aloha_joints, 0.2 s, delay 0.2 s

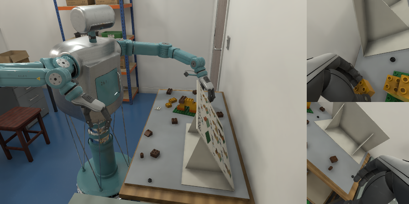R joints 59 110 -45 137 91 -50 21, 373 -370 226, 0 -1 -100, 97 26 0, 43, tips 15 18 125, 21 76 125, 4 76 125. L joints 89 41 -88 69 87 -46 -5, 657 236 100, 1 0 -100, -84 54 -1, 26, tips 16 -26 124, 21 -67 125, 4 -66 126. Torso joints 271. Base. Camera 855 -857 659, -40 79 -47, 90 43 -4
[1.556, 0.707, -1.528, 1.212, 1.521, -0.811, -0.084, 0.27, 0.016, -0.026, 0.124, 0.021, -0.067, 0.125, 0.004, -0.066, 0.126, 1.024, 1.928, -0.789, 2.388, 1.580, -0.866, 0.372, 0.45, 0.015, 0.018, 0.125, 0.021, 0.076, 0.125, 0.004, 0.076, 0.125, 0.271, 0.000, 0.000, 0.000]

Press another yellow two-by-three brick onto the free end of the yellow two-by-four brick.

[1.531, 0.663, -1.378, 1.076, 1.816, -1.039, -0.729, 0.12, 0.018, -0.048, 0.118, 0.020, -0.053, 0.121, 0.005, -0.057, 0.123, 1.024, 1.928, -0.790, 2.388, 1.580, -0.866, 0.372, 0.45, 0.015, 0.018, 0.125, 0.021, 0.076, 0.125, 0.004, 0.077, 0.125, 0.270, 0.000, 0.000, 0.000]
